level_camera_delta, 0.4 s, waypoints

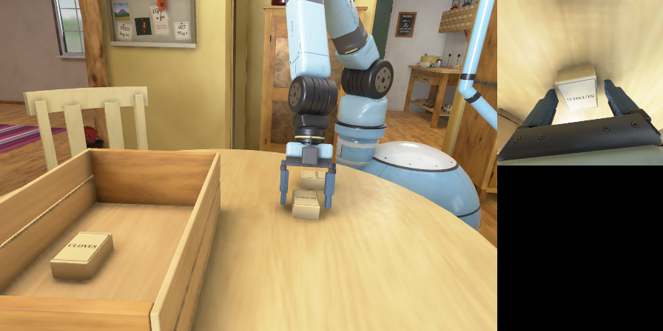R 131 307 624, -3 95 -31, 99 0 -11, 84. Camera 1091, 1 35 94, 100 -3 0

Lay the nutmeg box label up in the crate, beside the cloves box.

R500499500500500500467
